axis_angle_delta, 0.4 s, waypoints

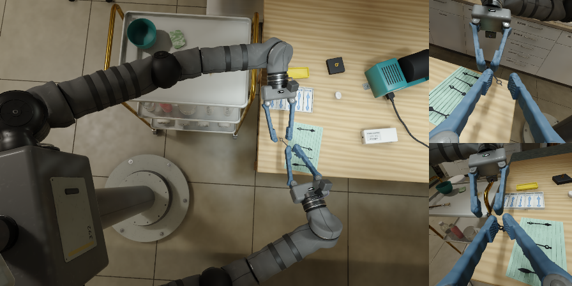R 699 30 106, 1 94 -35, 100 -3 -5, 9. L 676 80 109, -12 -93 -33, -99 12 2, 29. Camera 436 -2 1004, 3 12 -99, 97 -24 0

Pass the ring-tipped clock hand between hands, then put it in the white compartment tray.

right position: 0.1 4.2 -0.5; rotation: -0.47 -0.02 -0.88 8.2; gripper: 0.8
left position: -1.4 6.7 1.9; rotation: 0.21 0.14 0.97 14.7; gripper: 3.4
